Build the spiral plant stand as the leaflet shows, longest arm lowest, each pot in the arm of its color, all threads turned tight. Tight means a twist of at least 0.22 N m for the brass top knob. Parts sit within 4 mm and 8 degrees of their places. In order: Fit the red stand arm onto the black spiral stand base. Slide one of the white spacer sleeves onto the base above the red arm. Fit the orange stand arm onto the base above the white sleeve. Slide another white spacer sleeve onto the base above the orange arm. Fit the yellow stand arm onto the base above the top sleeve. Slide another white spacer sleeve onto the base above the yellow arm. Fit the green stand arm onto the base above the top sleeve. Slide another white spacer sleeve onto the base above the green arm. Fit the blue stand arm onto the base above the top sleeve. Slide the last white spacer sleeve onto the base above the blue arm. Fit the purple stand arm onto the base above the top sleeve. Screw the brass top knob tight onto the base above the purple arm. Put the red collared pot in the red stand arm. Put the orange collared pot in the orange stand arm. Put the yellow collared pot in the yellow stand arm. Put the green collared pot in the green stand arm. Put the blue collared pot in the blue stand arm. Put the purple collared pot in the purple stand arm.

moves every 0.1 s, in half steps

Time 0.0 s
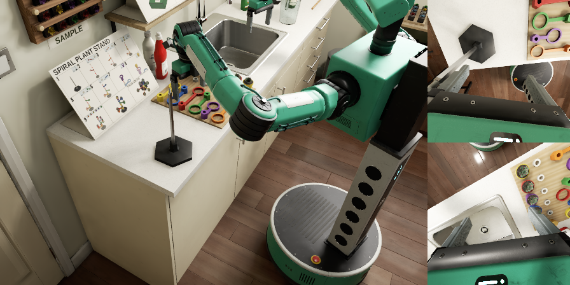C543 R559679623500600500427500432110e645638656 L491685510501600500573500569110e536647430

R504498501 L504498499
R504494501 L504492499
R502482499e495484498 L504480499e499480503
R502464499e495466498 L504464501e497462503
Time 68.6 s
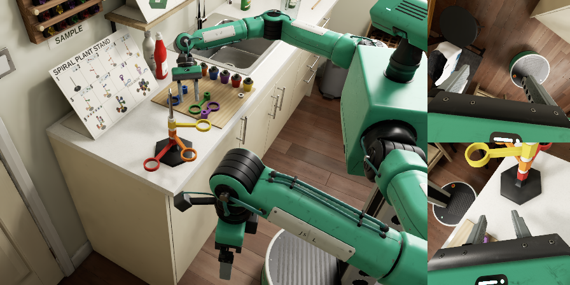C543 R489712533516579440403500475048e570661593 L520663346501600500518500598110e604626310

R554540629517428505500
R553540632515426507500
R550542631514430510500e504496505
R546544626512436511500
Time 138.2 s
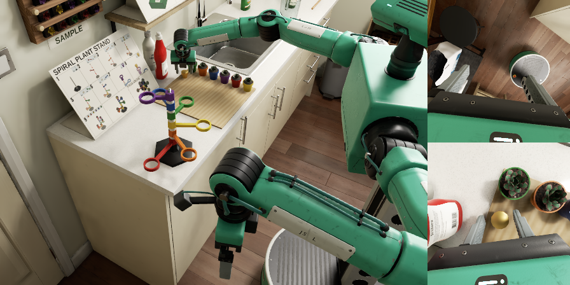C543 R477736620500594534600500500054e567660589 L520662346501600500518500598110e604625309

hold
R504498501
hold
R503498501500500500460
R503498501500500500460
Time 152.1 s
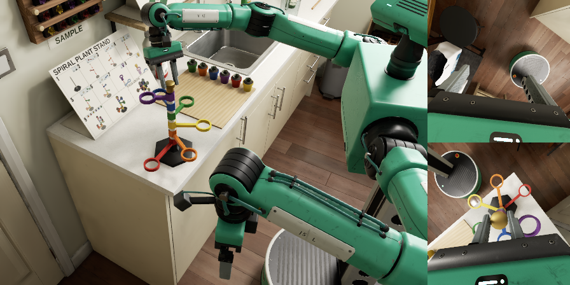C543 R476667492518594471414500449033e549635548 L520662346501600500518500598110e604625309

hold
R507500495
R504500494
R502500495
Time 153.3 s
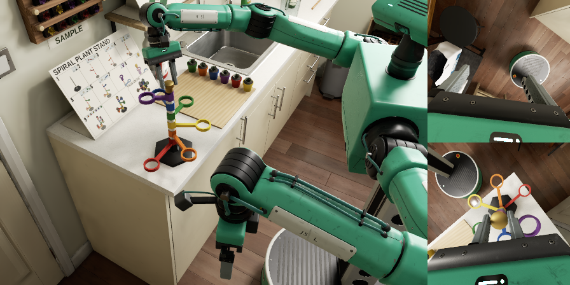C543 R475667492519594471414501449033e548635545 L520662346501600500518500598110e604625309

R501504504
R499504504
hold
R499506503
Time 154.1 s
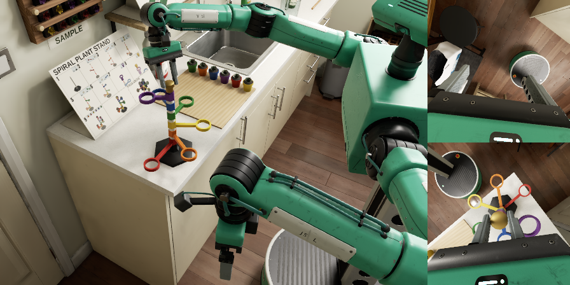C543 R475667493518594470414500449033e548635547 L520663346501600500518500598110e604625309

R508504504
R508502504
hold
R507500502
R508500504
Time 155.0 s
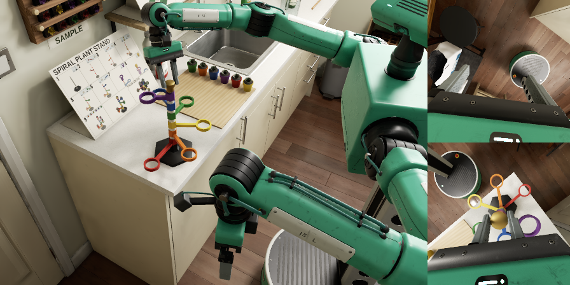C543 R476667493517594470414500449033e549635549 L520663346501600500518500598110e604625309

R510502505
R510502503
R510502503
R511500500
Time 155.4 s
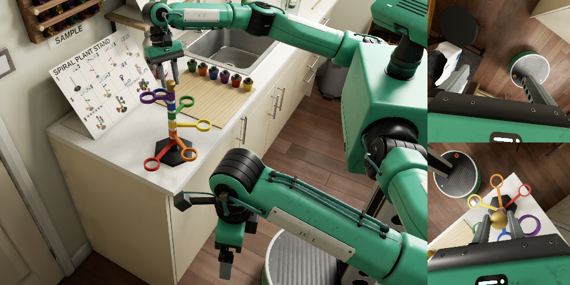C543 R476667493517594470414499449033e549635550 L520662346501600500518500598110e604625309

hold
R508500499
R507500495
R511498494
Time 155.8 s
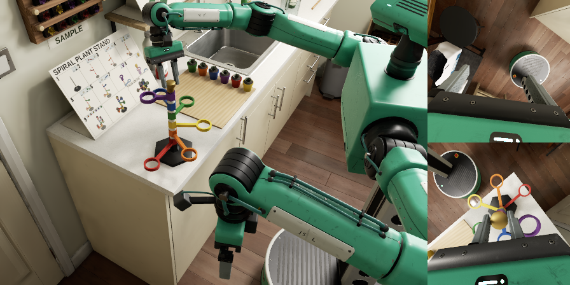C543 R476667493517594471414500449033e549635550 L520662346501600500518500598110e604625309

R510498492
hold
R506502498
hold
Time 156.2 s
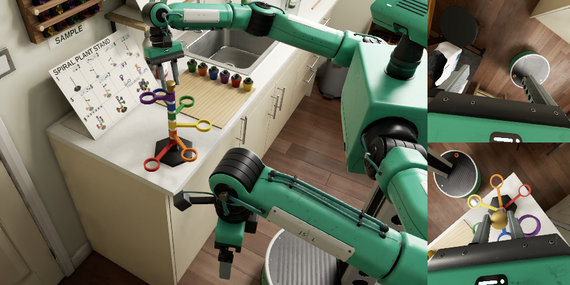C543 R476667492517594471414500449033e549635549 L520662346501600500518500598110e604625309

hold
R506502500
hold
R506502500
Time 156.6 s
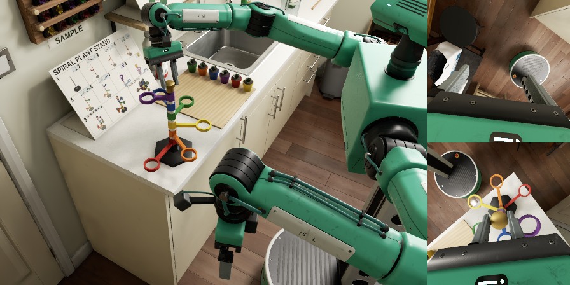C543 R476667492518594471414500449033e549635548 L520662346501600500518500598110e604625309

R508500497
hold
R509500495
R507500495
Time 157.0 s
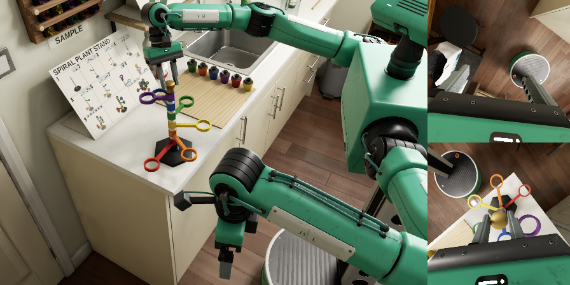C543 R476667492518594471414500449033e549635548 L520662346501600500518500598110e604625309

R505500496
R503500497
R502502499
hold
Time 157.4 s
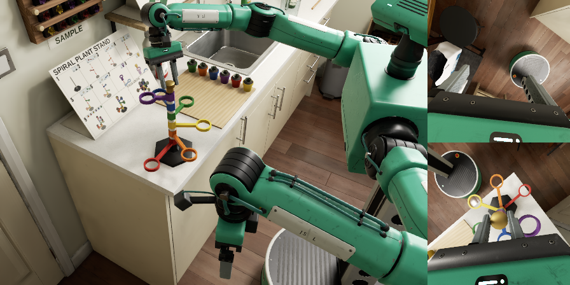C543 R476667492518594471414500449033e548635547 L520662346501600500518500598110e604625309

R505502496
R507500495
R506500494500502500500
hold
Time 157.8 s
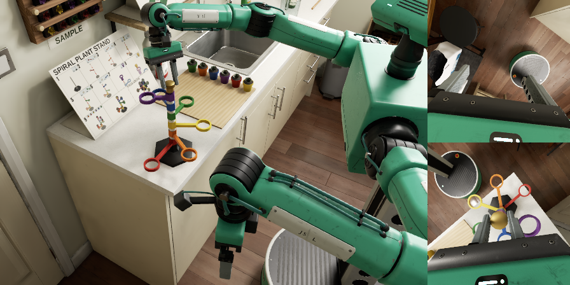C543 R476667492518594471414501449033e549635547 L520662346501600500518500598110e604625309

R506502498498498501500
R504502499498494501500
R504502499498494501500
R505500496498500501500
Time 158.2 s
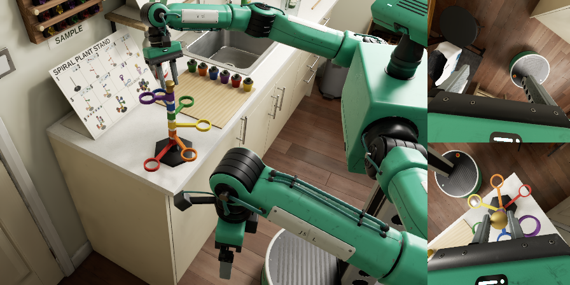C543 R475667492518594471415500447033e548635547 L520662346501600500518500598110e604625309

R507500495500506500500
hold
R507500495499500498500
R505500496498494501500
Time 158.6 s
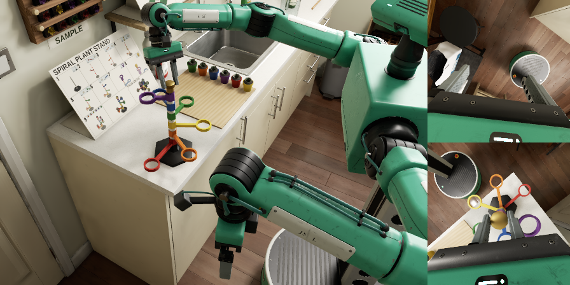C543 R476667492517594471414500450033e549635548 L520662346501600500518500598110e604625309

hold
hold
R503502497499504498500
R503502497499506498500
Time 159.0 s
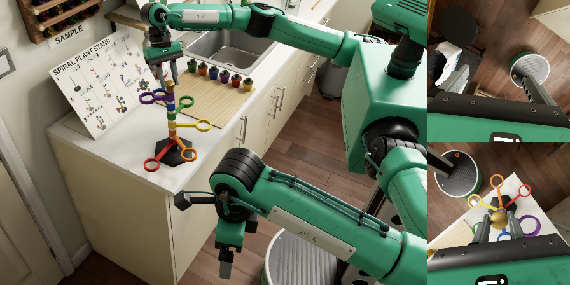C543 R475667492518594471414501449033e548635547 L520662346501600500518500598110e604625309

R505500496500502500500
R505500496498496501500
R505502496498492501500
R503502497
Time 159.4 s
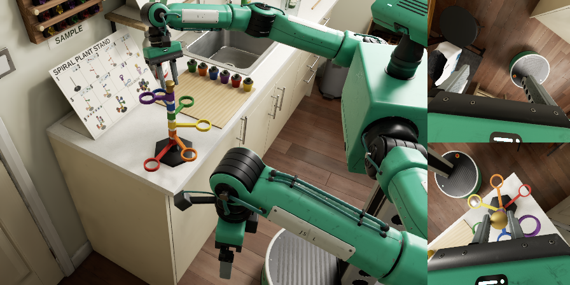C543 R475667492518594471415500448033e548635547 L520662346501600500518500598110e604625309

R505502496500502500500
R507500495500508500500
hold
R506502498500498500500
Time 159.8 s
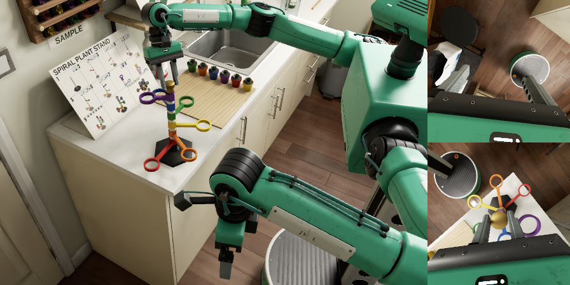C543 R476667492517594471413500450033e549635548 L520662346501600500518500598110e604625309

R506502498498492501500
hold
R508500497500500500500
R509500495499506498500
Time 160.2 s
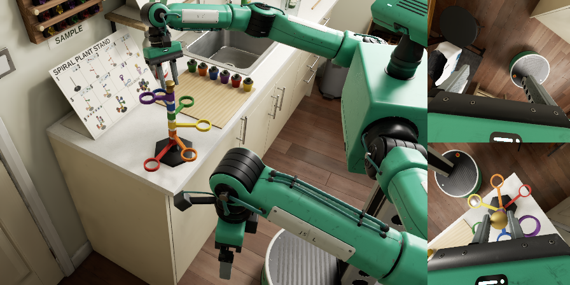C543 R476667492518594471415500448033e548635547 L520662346501600500518500598110e604625309

R507500495
R508500497499500498500
R505500496498494501500
R505500496498492501500
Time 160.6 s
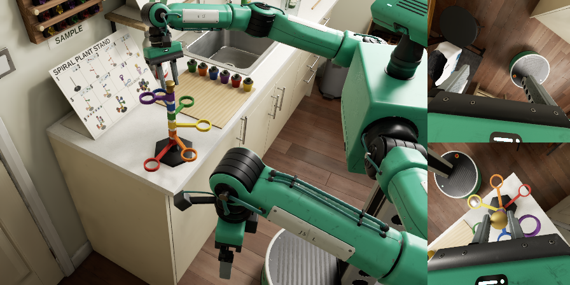C543 R476667492518594471414500448033e549635548 L520662346501600500518500598110e604625309

R505500496498498501500
R502500495499506498500
R501502497
hold
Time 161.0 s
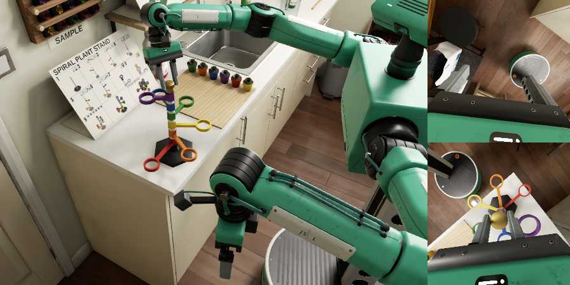C543 R475667492518594471414501450033e548635547 L520662346501600500518500598110e604625309

R503502497498496501500
R506502498499492503500
R505502496499496503500
R505502496500502500500
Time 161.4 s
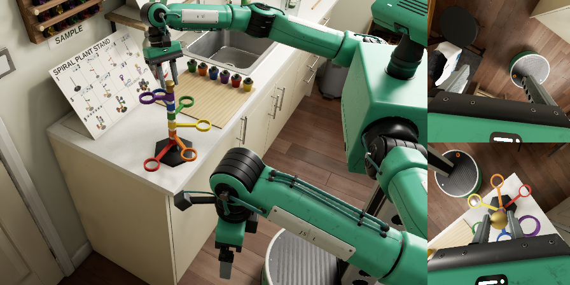C543 R475667493518594471415500447033e548635547 L520662346501600500518500598110e604625309

hold
hold
R503498501
hold
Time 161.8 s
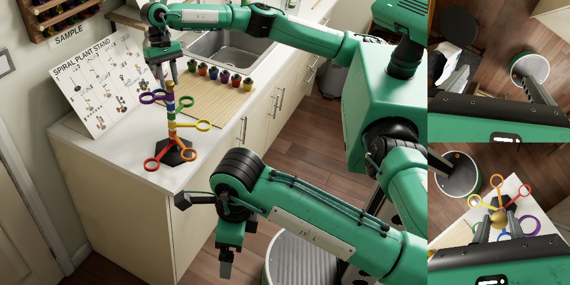C543 R475667493518594471414500448033e548635547 L520662346501600500518500598110e604625309

hold
hold
R503498503
hold
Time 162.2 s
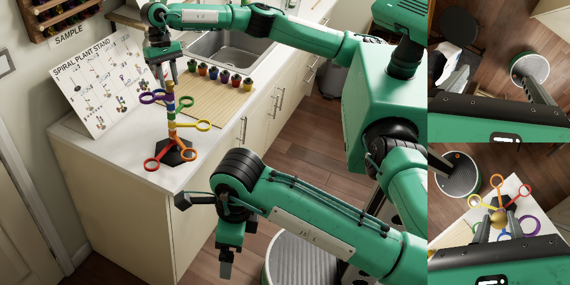C543 R475667493518594471414500448033e548635547 L520662346501600500518500598110e604625309

hold
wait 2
R503498501500500500517
hold
hold
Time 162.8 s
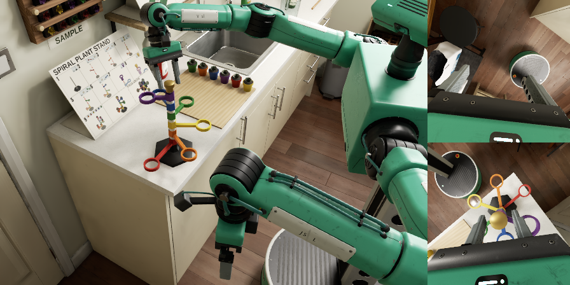C543 R475667493518594470414500448050e548635547 L520662346501600500518500598110e604625309

R505498502
R505500502506500504500
R504500501514500510500
R504500499522500515500
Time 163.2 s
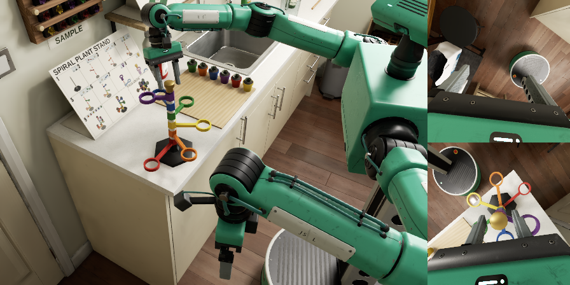C543 R475668493515596475414500448050e549634548 L520662346501600500518500598110e604625309

R501500502530500519500
R500504506530500519500
R501504508527500516500
R500504506519500512500
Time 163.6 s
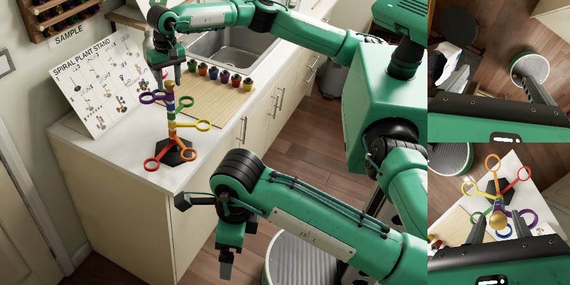C543 R475668493504600494414500448050e550630547 L520663346501600500518500598110e604625309

R501500504
hold
hold
hold
R503498503500500500460
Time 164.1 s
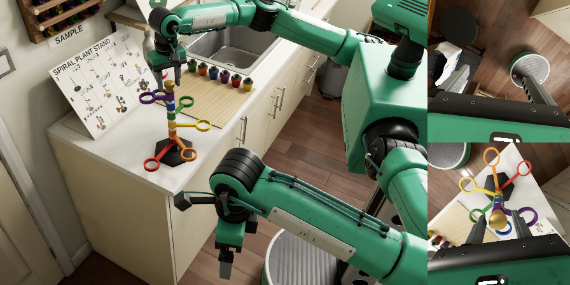C543 R474669493500600500414500448050e550629547 L520662346501600500518500598110e604625309

R503498503500500500460
R503498501500500500460
R503498501498500501490
R502498499500514500490
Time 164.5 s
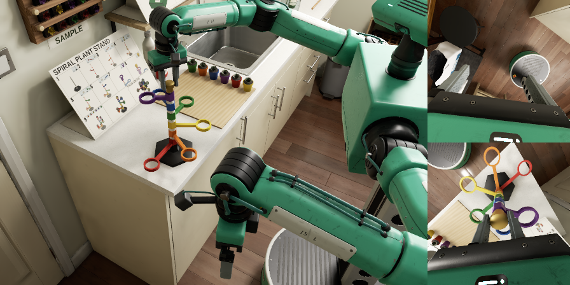C543 R475669494500600500414500448033e550629547 L520662346501600500518500598110e604625309

R502498499500536500490
R502498499500562500500
R502498499500588500500
R503498501500602500500
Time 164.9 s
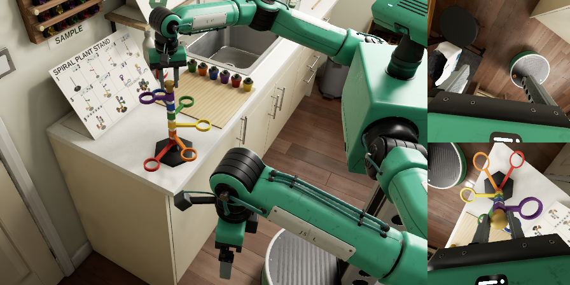C543 R475669493500600500401500488033e550628547 L520662346501600500518500598110e604625309

R503498501500606500500
R504498501500606500500
R504498501500606500500
R504498501500608500500
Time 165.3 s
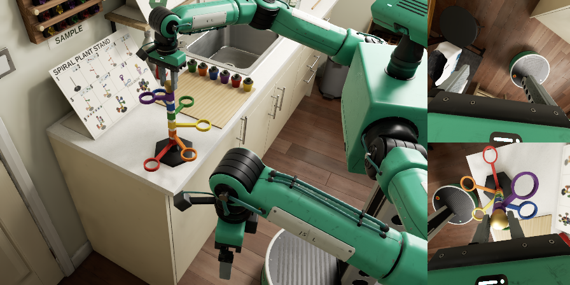C543 R474669494500600500421500561033e550627547 L520662346501600500518500598110e604625309

R506498500500608500500e500490489
R506498498500606500500
R508498497499606498500
R508498497499606498500
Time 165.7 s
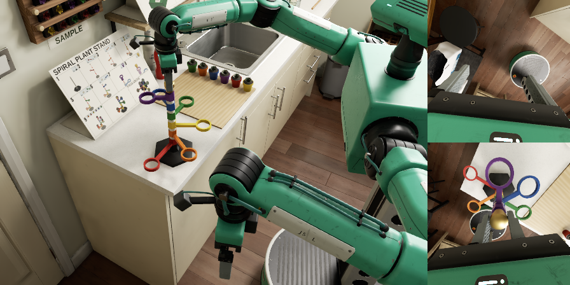C543 R474669494500600500488500599033e551624546 L520662346501600500518500598110e604625309

R508498497499606498500
R508498497498606501500
R507498495497606499500
R507498495497606499500
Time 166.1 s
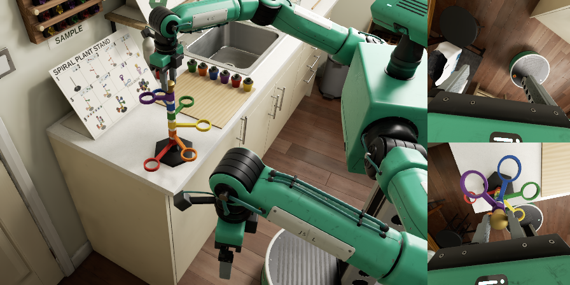C543 R474669494500600500561500580033e552622546 L520662346501600500518500598110e604625309

R507498495498608501500e500488487
R505498496497608499500e502486487
R505498496497606499500
R504498494498606501500
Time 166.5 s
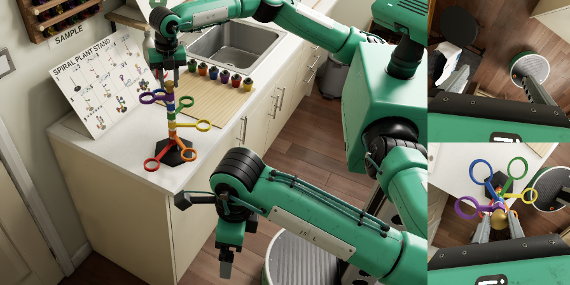C543 R474669494500600500599500513033e553619545 L520662346501600500518500598110e604625309

R504498494498606501500
R502498495498596501500
R503498497498578501500
R503498497498550501500
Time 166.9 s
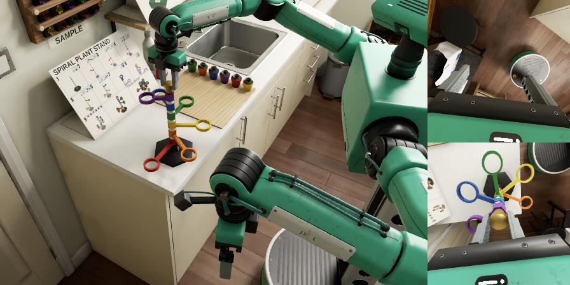C543 R475669494501600500588500453033e554617543 L520662346501600500518500598110e604625309

R503498497498524501500
hold
hold
R503498501500500500500
hold
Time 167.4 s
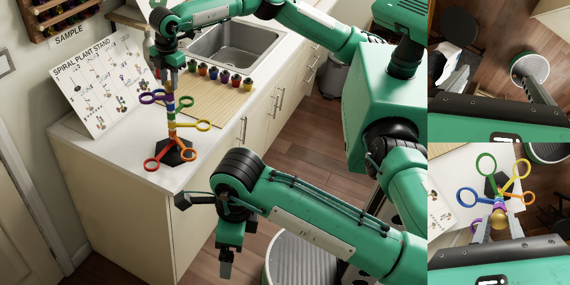C543 R475669494501600500579500438033e554616543 L520662346501600500518500598110e604625309

hold
hold
R502498499500498500511
hold
hold
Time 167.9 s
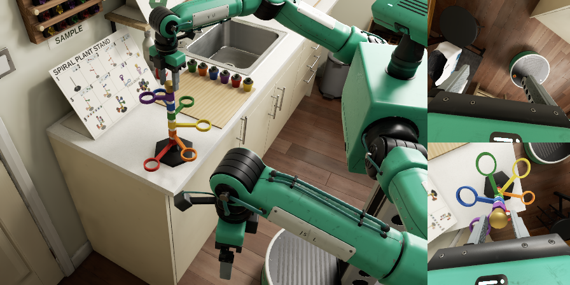C543 R475669494501600500579500439044e554616543 L520662346501600500518500598110e604625309

hold
hold
R505498502498480501500
R504498499498452501500
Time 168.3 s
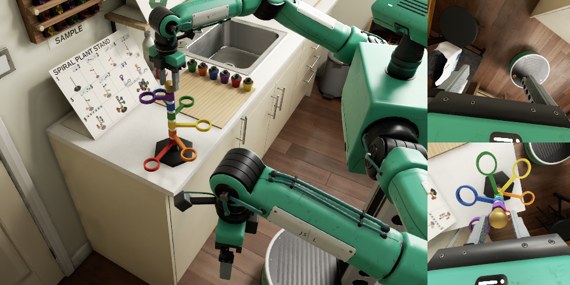C543 R475669494501600500582500443044e554617544 L520662346501600500518500598110e604625309

R501498497498424501500
R502498499499404503500
R503500503501392502500
R503498503500388500500
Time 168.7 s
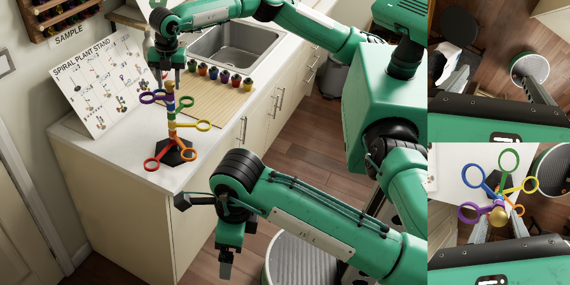C543 R474669493500600500600500504044e553619545 L520663346501600500518500598110e604625309

R503498503500388500500
R504498501500388500500
R505498502501388502500
R503498503501388502500
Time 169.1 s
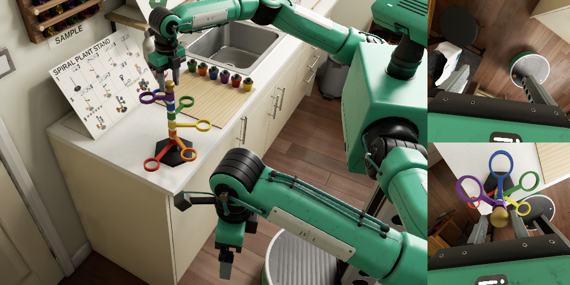C543 R475669493500600500565500576044e552622546 L520662346501600500518500598110e604625309

R503498503500388500500
R503500501500390500500
R503498501500390500500
R503498503500388500500
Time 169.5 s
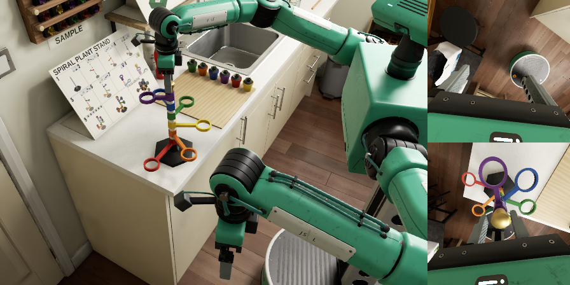C543 R474669493500600500489500599044e551625546 L520662346501600500518500598110e604625309

R505498502500388500500
R505498502498388501500
R503498503498388501500e499504496
R503498501501390502500
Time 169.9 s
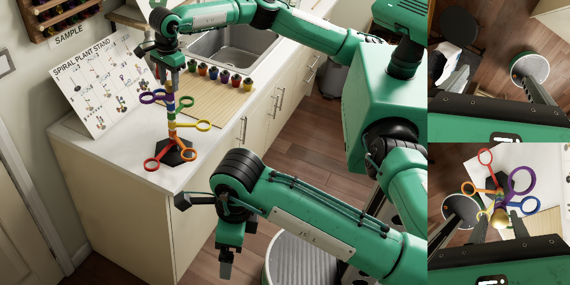C543 R475669494500600499420501559044e551627547 L520662346501600500518500598110e604625309

R503496501501390502500
R504498501500388500500
R503498503500388500500
R503500503500388500500
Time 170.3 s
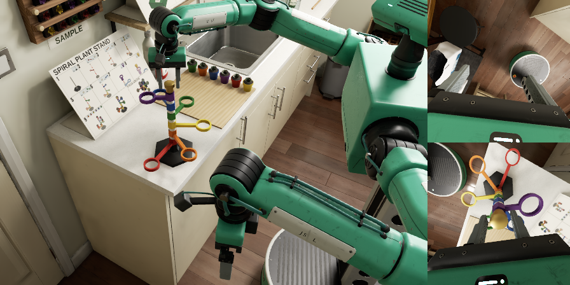C543 R475669493500600500400500492044e550628547 L520662346501600500518500598110e604625309

R503500503500390500500
R503498503500388500500
R505496502500390500500
R504498501500390500500
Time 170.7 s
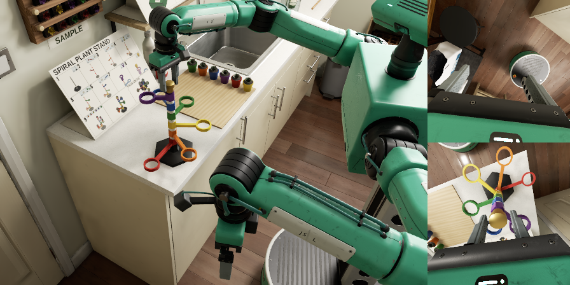C543 R475669494500600500445500416044e550630547 L520662346501600500518500598110e604625309

R503500501500388500500
R503498501500390500500
R503498503501406502500
R503498503501426502500
